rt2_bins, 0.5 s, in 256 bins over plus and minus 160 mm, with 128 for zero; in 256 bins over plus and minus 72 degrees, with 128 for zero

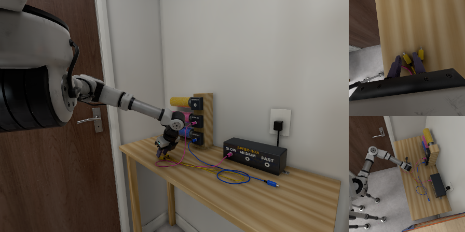R 728 197 30, 9 56 -82, 99 -15 1, 31. Base. Camera 190 -327 345, 77 62 -16, 62 -78 -4

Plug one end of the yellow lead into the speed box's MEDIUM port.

0 128 128 121 128 128 128 184 128 128 128
